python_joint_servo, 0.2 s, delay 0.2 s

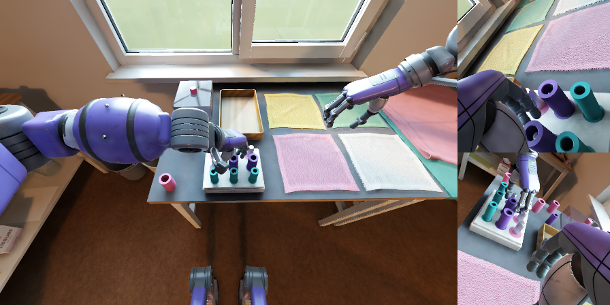R joints 102 72 -63 93 116 -79 -61, 486 -311 199, 0 0 -100, 20 98 0, 46, tips 15 17 125, 23 77 126, 6 77 125, -10 40 66. L joints 105 37 -92 124 44 -61 50, 437 -16 90, 0 0 -100, -70 71 0, 46, tips 15 -16 125, 24 -77 126, 6 -77 125, -10 -41 65. Torso joints 345. Base. Head 0 55. Camera 182 0 493, 57 0 -82, 0 -100 0
right.servo_j([1.778, 1.254, -1.101, 1.616, 2.024, -1.373, -1.057])
right.gripper.move(0.046)
right.move_thumb(0.015, 0.017, 0.125)
right.move_index(0.023, 0.077, 0.126)
right.move_middle(0.006, 0.077, 0.125)
right.move_ring(-0.010, 0.040, 0.066)
left.servo_j([1.828, 0.641, -1.607, 2.159, 0.767, -1.065, 0.871])
left.gripper.move(0.046)
left.move_thumb(0.015, -0.016, 0.125)
left.move_index(0.024, -0.077, 0.126)
left.move_middle(0.006, -0.077, 0.125)
left.move_ring(-0.010, -0.041, 0.065)
torso.move(0.345)
base.move(0.000, 0.000, 0.000)
head.move(-0.002, 0.961)

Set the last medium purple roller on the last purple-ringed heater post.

right.servo_j([1.774, 1.254, -1.103, 1.615, 2.023, -1.370, -1.060])
right.gripper.move(0.045)
right.move_thumb(0.015, 0.016, 0.125)
right.move_middle(0.006, 0.076, 0.125)
right.move_ring(-0.010, 0.041, 0.065)
left.servo_j([1.855, 0.643, -1.606, 2.169, 0.794, -1.072, 0.876])
left.gripper.move(0.051)
left.move_thumb(0.015, -0.014, 0.125)
left.move_index(0.024, -0.080, 0.126)
left.move_middle(0.006, -0.080, 0.125)
left.move_ring(-0.010, -0.041, 0.066)
torso.move(0.346)
head.move(-0.005, 0.960)
